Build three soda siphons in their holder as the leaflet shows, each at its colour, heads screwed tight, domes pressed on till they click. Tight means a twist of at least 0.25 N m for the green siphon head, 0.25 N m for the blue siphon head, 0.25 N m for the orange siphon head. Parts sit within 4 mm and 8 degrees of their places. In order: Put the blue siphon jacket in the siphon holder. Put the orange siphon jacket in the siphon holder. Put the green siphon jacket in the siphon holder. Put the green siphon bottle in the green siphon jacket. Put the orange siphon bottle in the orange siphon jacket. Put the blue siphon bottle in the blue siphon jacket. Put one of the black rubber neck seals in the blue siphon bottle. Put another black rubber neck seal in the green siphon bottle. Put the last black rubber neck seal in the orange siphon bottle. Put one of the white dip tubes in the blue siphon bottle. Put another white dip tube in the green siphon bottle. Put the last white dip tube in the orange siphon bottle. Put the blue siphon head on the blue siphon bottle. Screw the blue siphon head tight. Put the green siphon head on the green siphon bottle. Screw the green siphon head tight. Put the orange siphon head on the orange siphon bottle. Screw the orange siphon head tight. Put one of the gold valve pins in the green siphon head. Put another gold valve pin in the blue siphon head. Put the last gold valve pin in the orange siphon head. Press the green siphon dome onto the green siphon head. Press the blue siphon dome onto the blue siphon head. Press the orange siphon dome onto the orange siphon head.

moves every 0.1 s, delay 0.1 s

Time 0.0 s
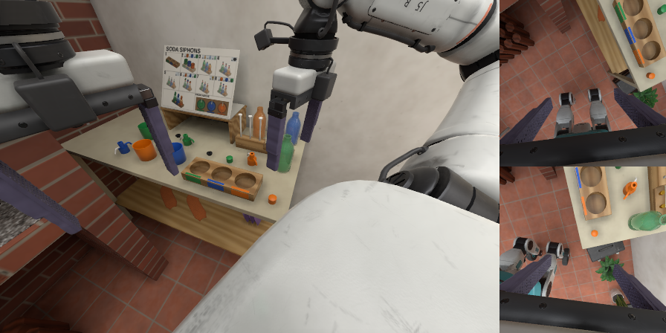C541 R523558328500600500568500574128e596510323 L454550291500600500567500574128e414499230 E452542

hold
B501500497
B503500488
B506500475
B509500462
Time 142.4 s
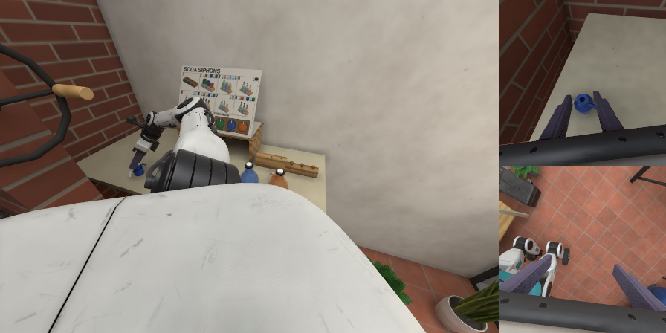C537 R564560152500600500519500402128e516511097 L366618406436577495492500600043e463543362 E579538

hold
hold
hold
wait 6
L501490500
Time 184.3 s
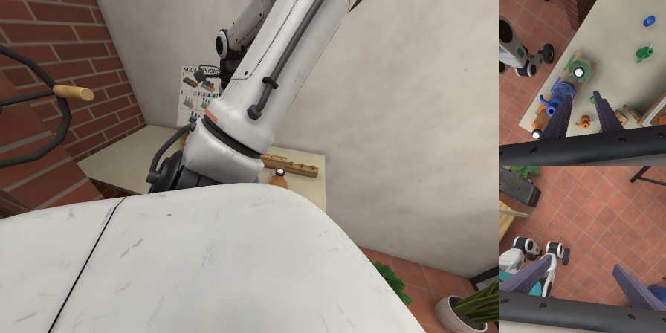C537 R564560152500600500519500402128e516512097 L484573377495600497463501593044e525479315 E579538

L465529539501519503500
L465529540501519503500
L465529540501518503500
L465529540501518503500
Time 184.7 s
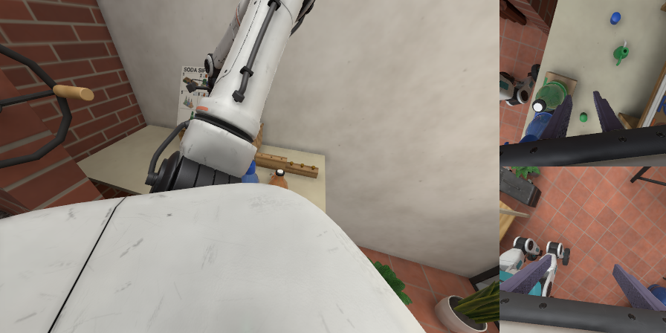C537 R564560152500600500519500402128e516512097 L467588396490599499494500600044e509486340 E579538

L466529540501518504500
L466529540501517504500
L465529540502516503500
L466527539502514502500
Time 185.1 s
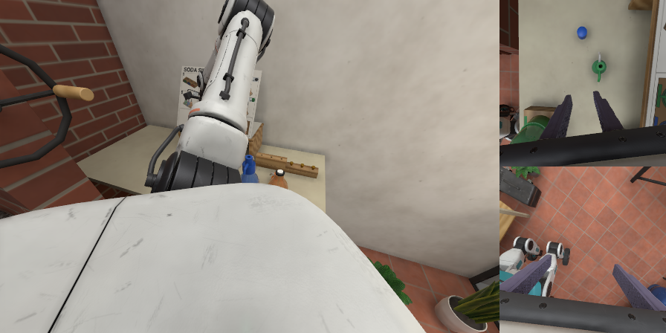C537 R564560152500600500519500402128e516512097 L454599411486599501517501599044e498495351 E579538

L470525536502512502500
L478523527502510502500
L487519516502506501500
L494512508502503501500
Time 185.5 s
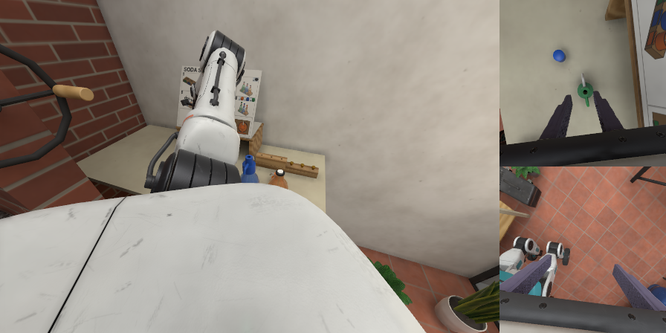C537 R564560152500600500519500402128e516512097 L442610424484599505533501594044e485510360 E579538

L498505503
hold
L501500500
hold
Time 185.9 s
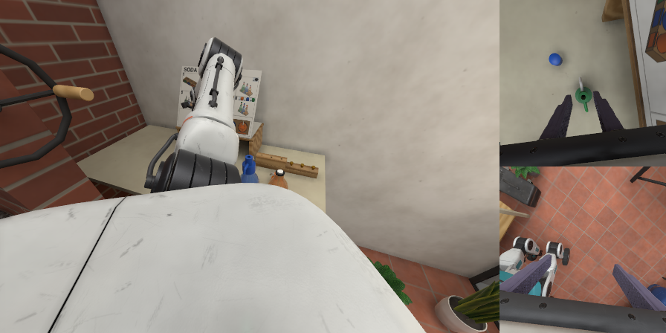C537 R564560152500600500519500402128e516511097 L441612426484598507535499594044e484513361 E579538

L500504500500498500500
L500510500499495500500
L500516500499495500500
L500520501500497500500
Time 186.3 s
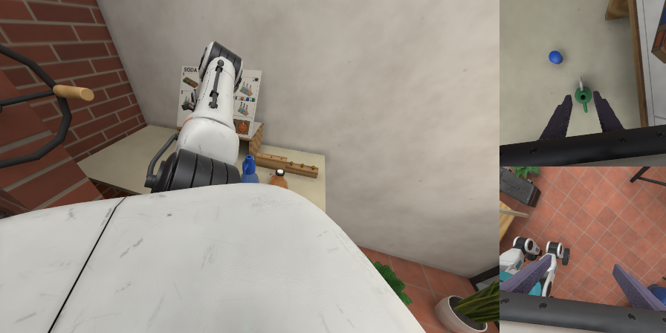C537 R564560152500600500519500402128e516511097 L441616426483598505530500595044e483516362 E579538

L500519501
L500516500
L500511500
hold
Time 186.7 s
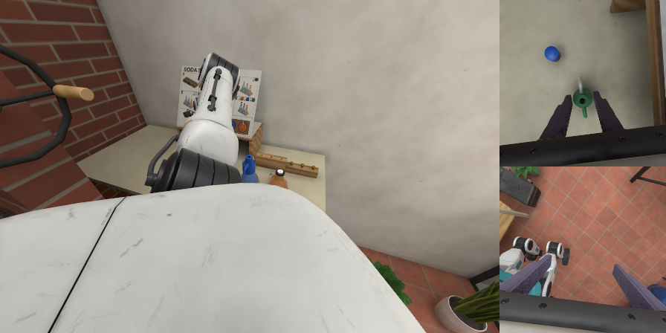C537 R564560152500600500519500402128e516511097 L441623426483598505529500596044e481520363 E579538

L500500500
L500499500500500500467
hold
hold
hold
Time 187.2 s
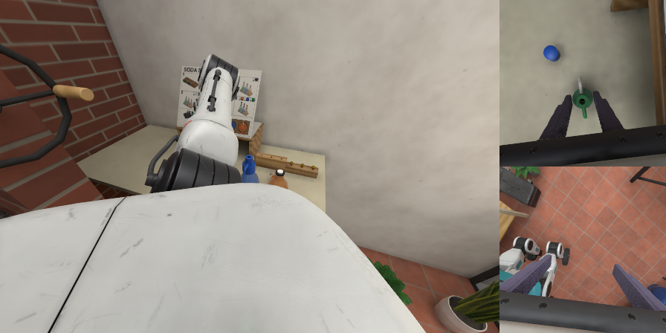C537 R564560152500600500519500402128e516511097 L441623426483598505529500596044e481520363 E579538

hold
hold
hold
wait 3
L501490499
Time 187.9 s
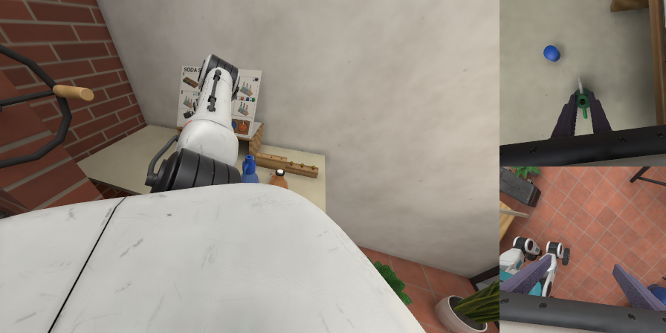C537 R564560152500600500519500402128e516511097 L441623426483598505529500596023e481520363 E579538

L502478497
L507468489
L513463478
L519461468
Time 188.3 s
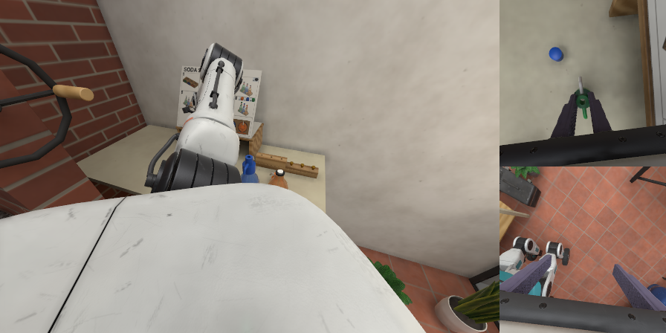C537 R564560152500600500519500402128e516511097 L443613422483598506529500596023e488508359 E579538

L522462461
L523463459
L524464459
L524464459
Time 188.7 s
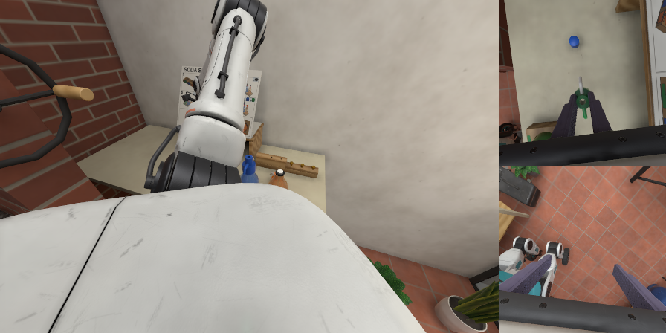C537 R564560152500600500519500402128e516511097 L452598408483598506529499596023e497492349 E579538

L524463459
L524463459
L524463459
L524464459
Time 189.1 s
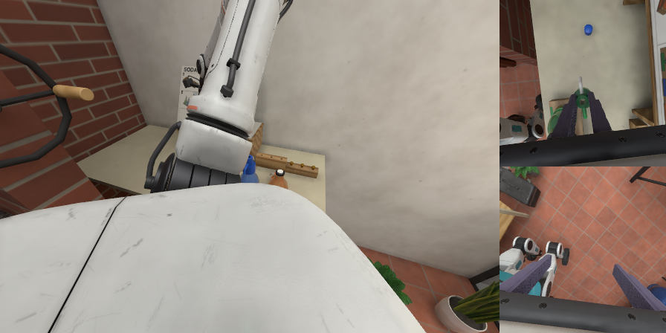C537 R564560152500600500519500402128e516511097 L462582390483598506529499596023e508478331 E579538

L523466461
L519471467
L515479474
L509492484
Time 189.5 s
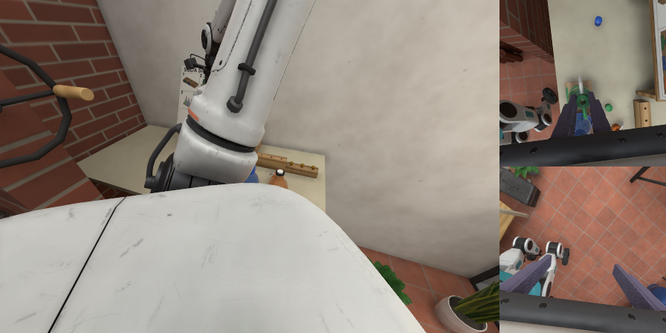C537 R564560152500600500519500402128e516511097 L472567374483598506529499596023e516471310 E579538

L505502492
L502504497
hold
hold
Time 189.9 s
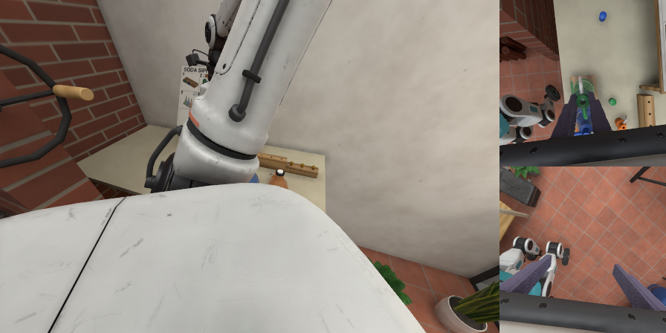C537 R564560152500600500519500402128e516511097 L474566369483598505529500596023e519471304 E579538

L500509500
L500518499
L500521500
L500519500
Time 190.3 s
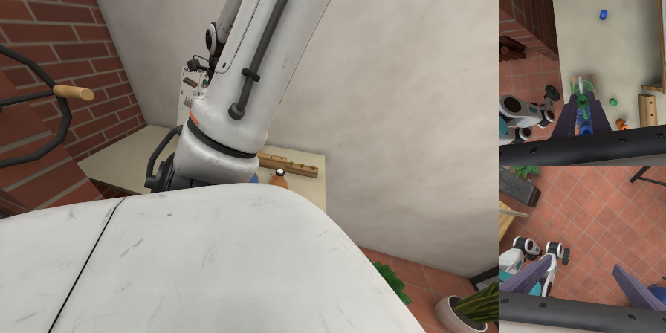C537 R564560152500600500519500402128e516512097 L474571369483598505529500596023e518471307 E579538

L500514500
L500510500
L500509500
L500509500e501503505
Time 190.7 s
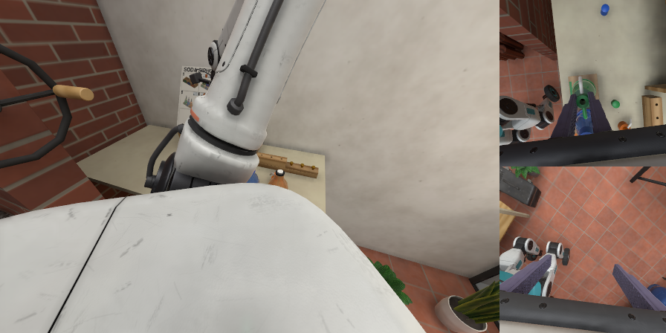C537 R564560152500600500519500402128e516512097 L474576369483598505529500596023e518472310 E579538

L501506500e502503503
Le501501501
L500503500
L500503500500500499500
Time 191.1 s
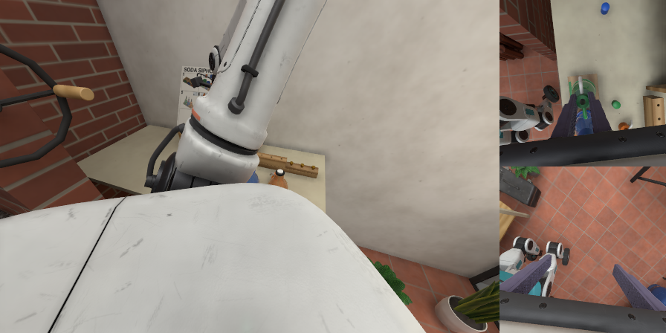C537 R564560152500600500519500402128e516511097 L474578369483598505529500596023e519472311 E579538

hold
hold
L500500501500500500500
hold
hold
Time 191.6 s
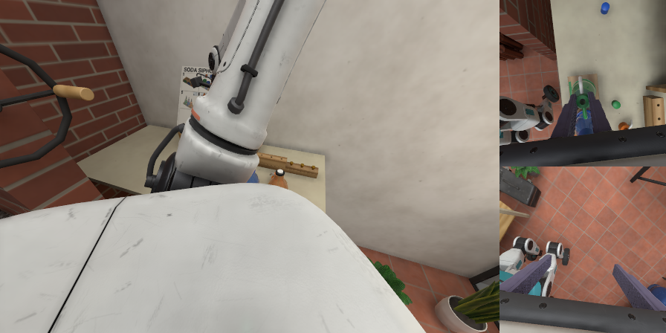C537 R564560152500600500519500402128e516511097 L474578369483598505529500596023e518472311 E579538

hold
L500501500500500500515
L500501500500500500513
hold
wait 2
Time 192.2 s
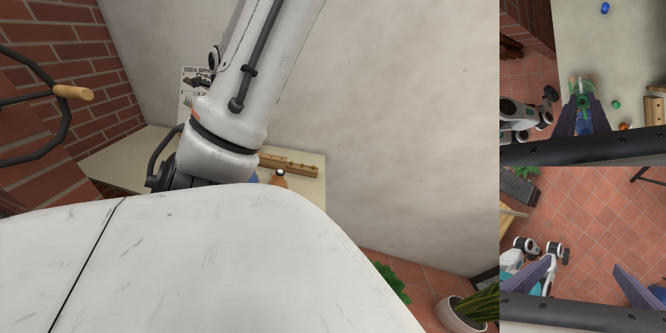C537 R564560152500600500519500402128e516511097 L474578369483598505529500596036e518472311 E579538

hold
L500499500
L501494500500498500500
L501489499500496499500
L499490499500491496500
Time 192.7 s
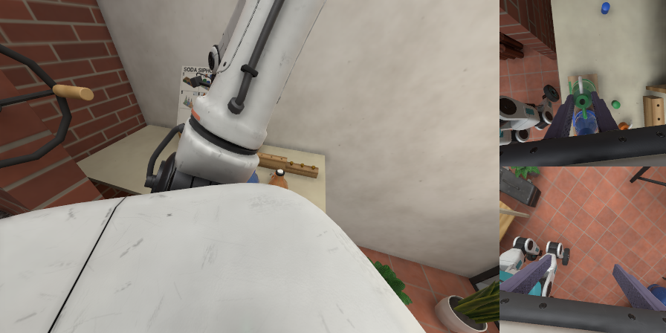C537 R564560152500600500519500402128e516511097 L475577369483599504527500596036e519472310 E579538

L497495500499485493500
L498499500499474491500
L502501500500463491500
L503501499501456493500
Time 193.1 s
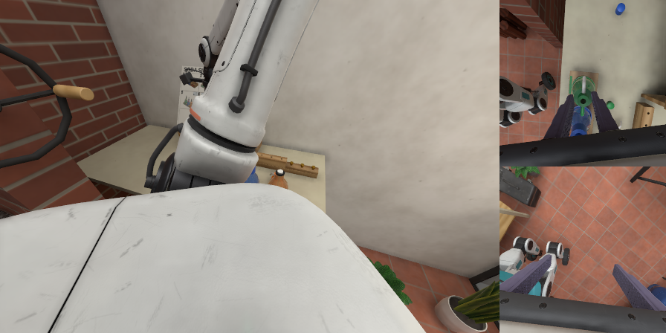C537 R564560152500600500519500402128e516511097 L474575369492600501503500600036e516472313 E579538

L502500500502452495500
L501500500501450498500
L501500500500450499500
L501500501500450500500
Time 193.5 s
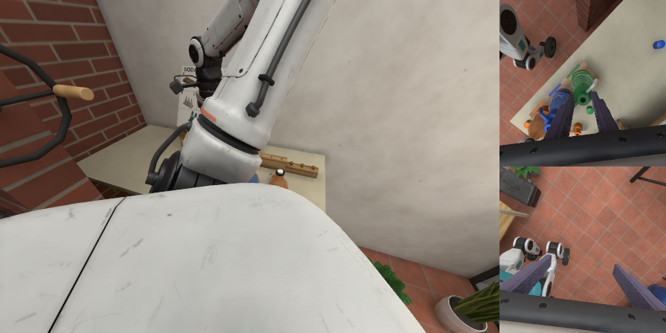C537 R564560152500600500519500402128e516511097 L475575369500600500429500570036e525480319 E579538

L499501500500450500500
L499501500500450500500
L500500500500450500500
L500500500500450500500
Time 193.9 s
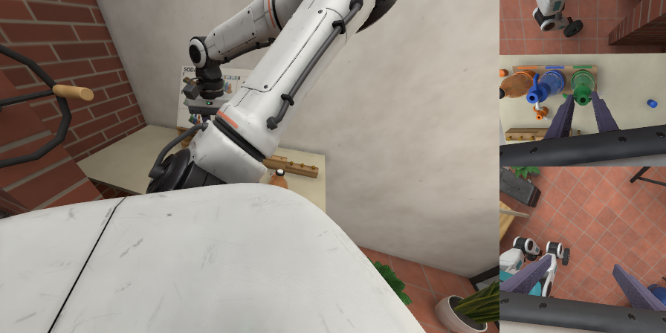C537 R564560152500600500519500402128e516511097 L475575369500600500401500510036e531488323 E579538

L500500500500450500500
L500500500500450500500
L500500500500450500500
L500500500500450500500
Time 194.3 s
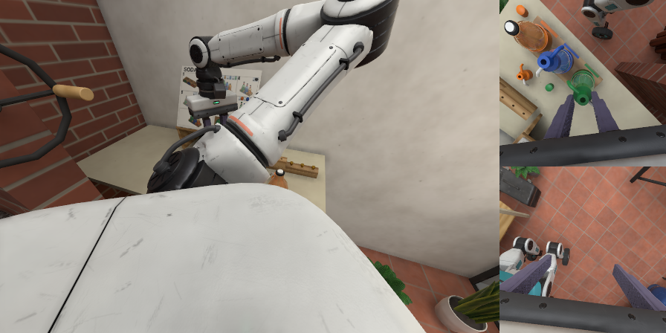C537 R564560152500600500519500402128e516511097 L475575369500600500422500438036e537498327 E579538

L500500500500450500500
L500501500500450500500
L500501500500450500500
L500500500500450500500
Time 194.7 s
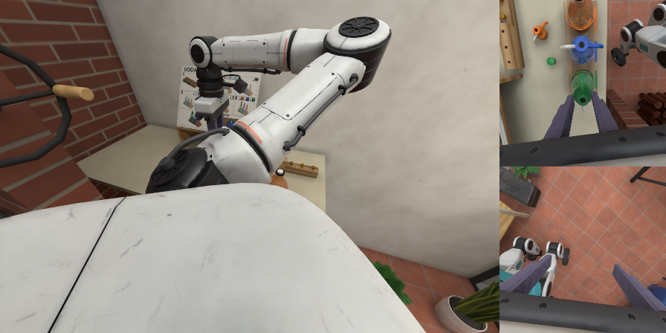C537 R564560152500600500519500402128e516511097 L475575369500600500497500400036e541510332 E579538

L500500499500450500500
L500500500500450500500
L500500500500450499500
L500500500500452499500
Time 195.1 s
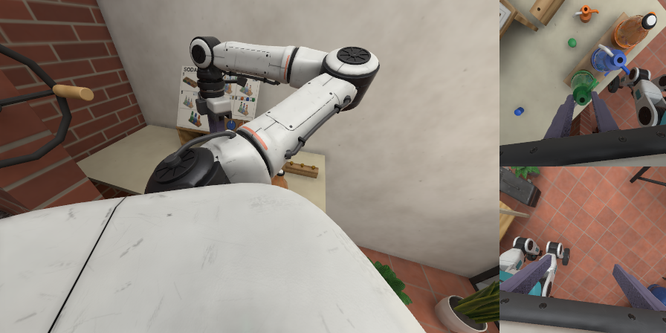C537 R564560152500600500519500402128e516511097 L475575369499600500567500426036e542518335 E579538

L500500500500455500500e499505503
L500501500500464500500e499493498
L500501500500474500475
L500501500500485500500
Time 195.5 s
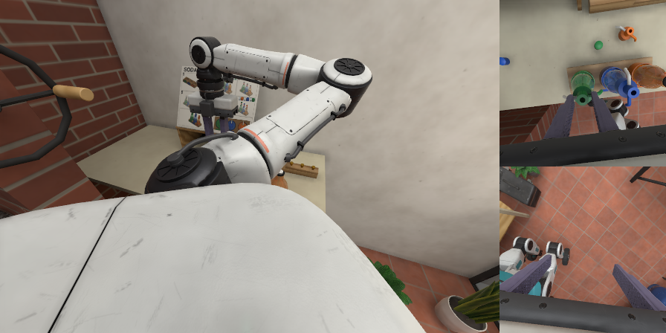C537 R564560152500600500519500402128e516511097 L475575369500600500597500474036e542518335 E579538

L500501500500494500500
hold
hold
hold
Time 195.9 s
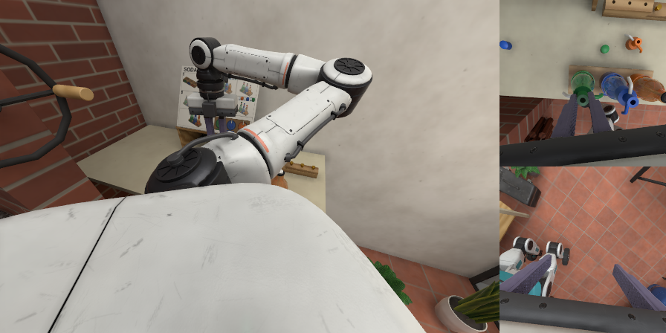C537 R564560152500600500519500402128e516511097 L475575369500600500599500488022e542519336 E579538

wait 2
L500502500500510500500
L500504500499521500500
L500505500499533500500
L500505500500542500500
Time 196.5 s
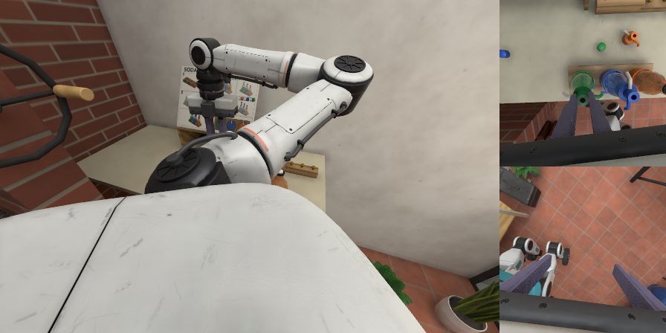C537 R564560152500600500519500402128e516511097 L475575369500600500594500467022e541517335 E579538

L500505500500548500500e499482492
L501505500499552500500
L501505500499553500500
L500505500500553500500
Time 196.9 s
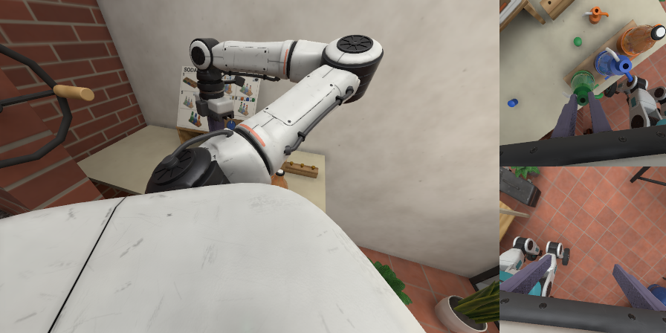C537 R564560152500600500519500402128e516511097 L475575369499600500547500412022e541508332 E579538

L500505500500553500500
L500505500499553500500
L500505500499554500500
L500505500499554500500
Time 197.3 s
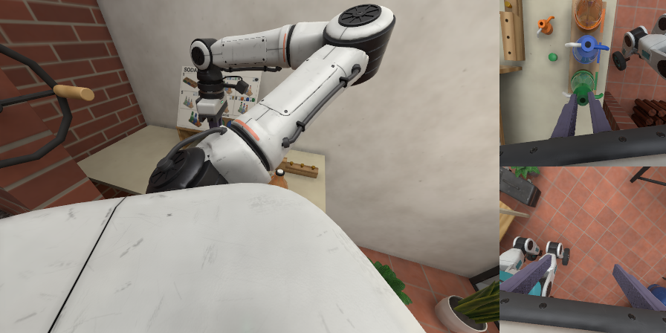C537 R564560152500600500519500402128e516511097 L475576369499600500469500405022e538500328 E579538

L500505500500553500500e488476491
L500505500500553500500e486475490
L501505500499553500500e485476491
L501505500499553500500e483477491
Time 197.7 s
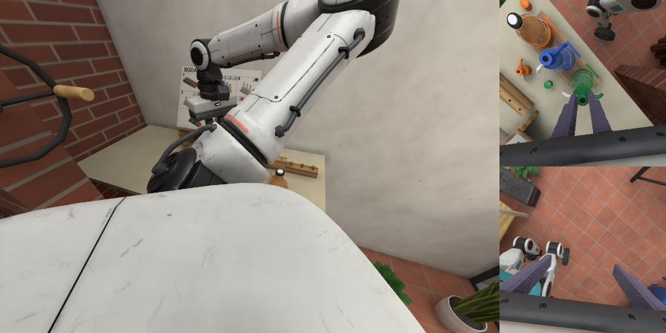C537 R564560152500600500519500402128e516511097 L475576369499600501415500448022e534492325 E579538

L500505500499553500500e481478491
L500505499499553499500e479478492
L500505499499553499500
L501504500500554500500
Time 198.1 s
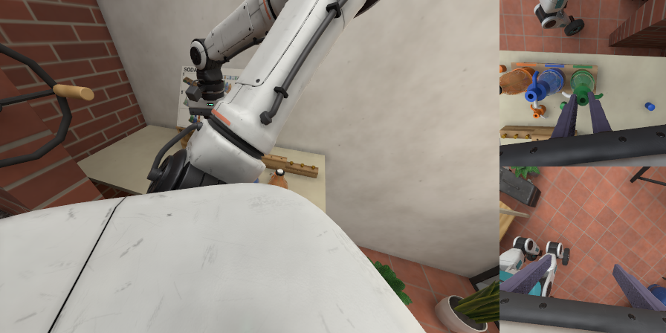C537 R564560152500600500519500402128e516511097 L475576369500600501403499525022e526482321 E579538

L500504500500554500500
L500505500499553500500
L500504500499553500500
L500504500500553500500e486492498
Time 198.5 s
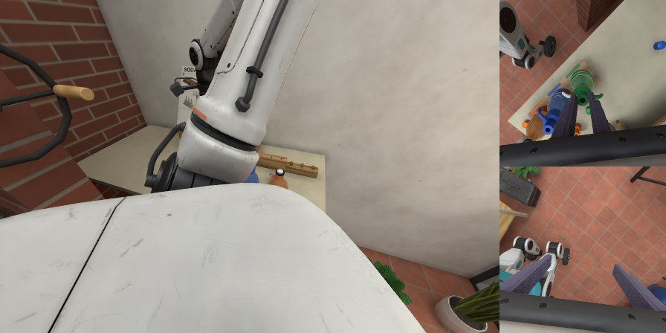C537 R564560152500600500519500402128e516511097 L475576369500600500460500592022e512471315 E579538

L501504500500553499500e492496500
L500504500500553500500
L500504500500551500500
L500503500500546500500
